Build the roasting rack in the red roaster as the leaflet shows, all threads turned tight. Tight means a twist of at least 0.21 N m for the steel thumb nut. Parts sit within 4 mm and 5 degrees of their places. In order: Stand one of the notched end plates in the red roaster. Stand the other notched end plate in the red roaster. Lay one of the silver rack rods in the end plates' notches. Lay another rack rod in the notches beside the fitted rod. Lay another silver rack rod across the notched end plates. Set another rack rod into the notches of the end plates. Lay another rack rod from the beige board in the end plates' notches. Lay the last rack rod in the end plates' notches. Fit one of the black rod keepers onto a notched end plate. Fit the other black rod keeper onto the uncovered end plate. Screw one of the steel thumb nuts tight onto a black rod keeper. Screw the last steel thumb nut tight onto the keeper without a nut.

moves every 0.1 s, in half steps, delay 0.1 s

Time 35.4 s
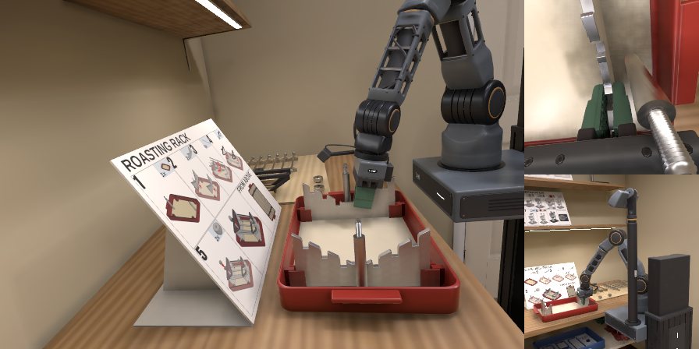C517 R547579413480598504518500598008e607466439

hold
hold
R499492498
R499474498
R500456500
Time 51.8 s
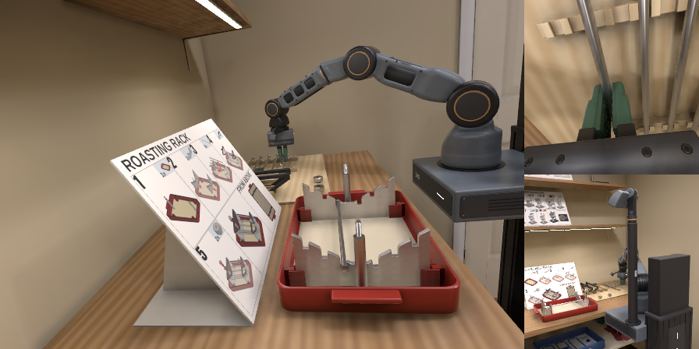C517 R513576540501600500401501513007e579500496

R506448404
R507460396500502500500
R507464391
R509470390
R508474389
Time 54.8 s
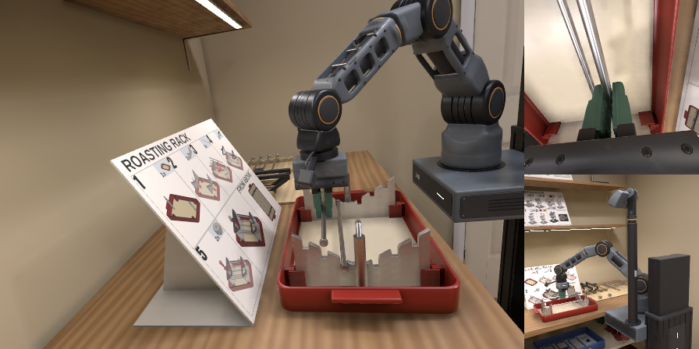C517 R522569387500600500402500519007e588483427

hold
R500508504
R500518504
R502524504
R500524500
R500522500
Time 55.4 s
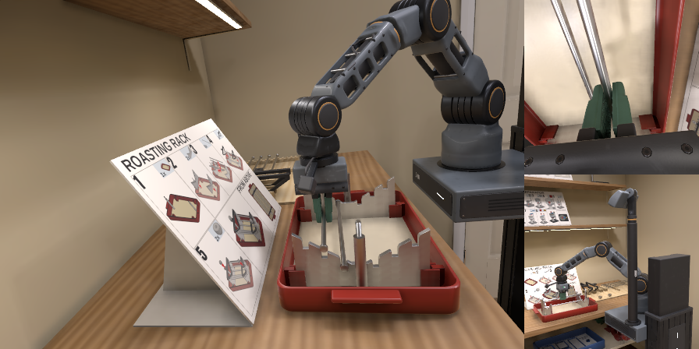C517 R522572388500600500402500519007e587484426

R500518500
hold
hold
R500500500
hold
R500500500502500499513
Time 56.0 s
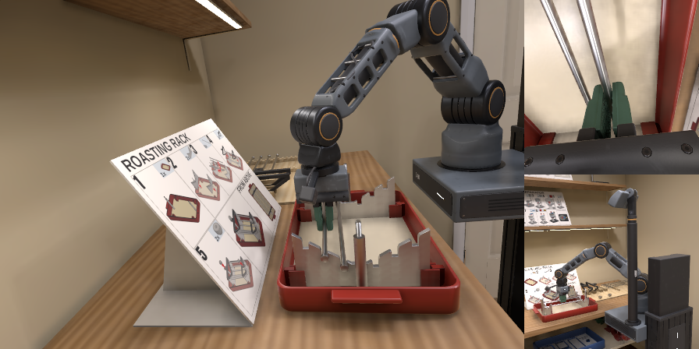C517 R522575387500600500402500519007e586485426

hold
hold
hold
hold
hold
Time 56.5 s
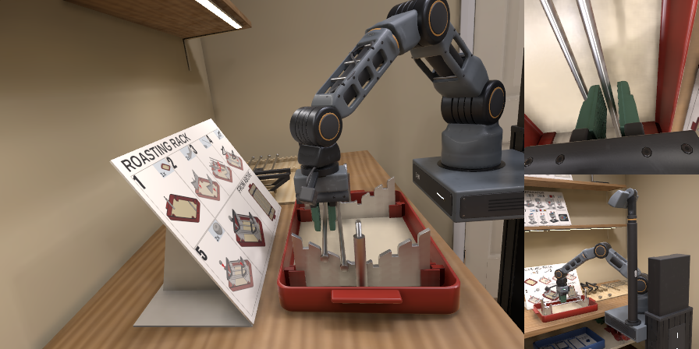C517 R522576387501600501402501519020e586485426

R500496500
R500482500
R499464503498500501500
R497442519
R496428538501500502500
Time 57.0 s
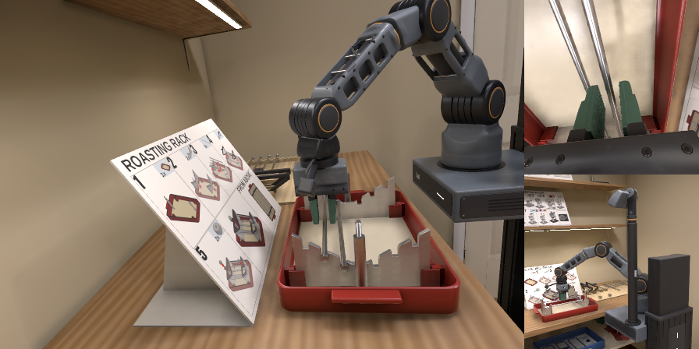C517 R522571388500600500402500519020e587484426

R493432568
R490446591501498502500
R488464607501498502500
R487476611501498502500
R486486614501500502500
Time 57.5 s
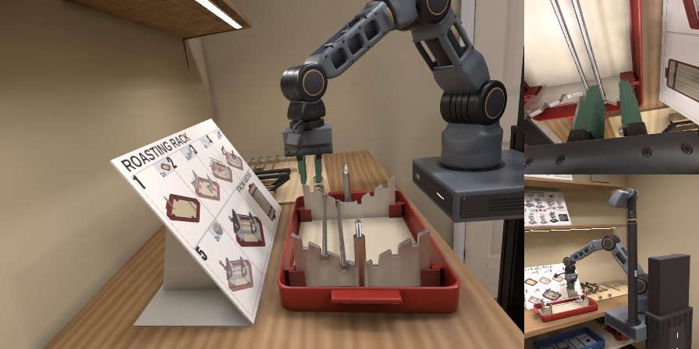C517 R519556409498600501402498518020e593474437

R485490612502498504500
R486496614
R486500614502498504500
R486504614
R486504614502500504500
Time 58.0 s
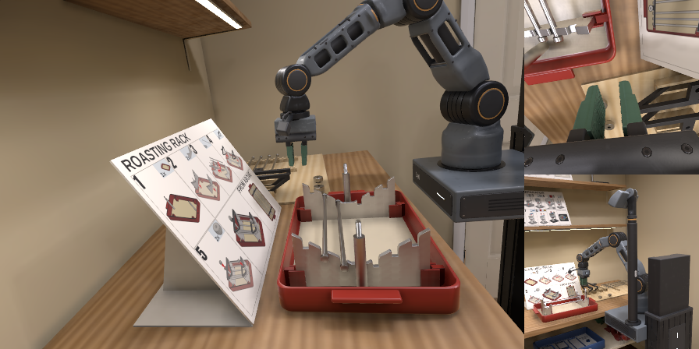C517 R516555438496600501401496516020e595470449

R486508614
R486510614502498504500
R485512612
R487512611502500504500
R487514611502500504500
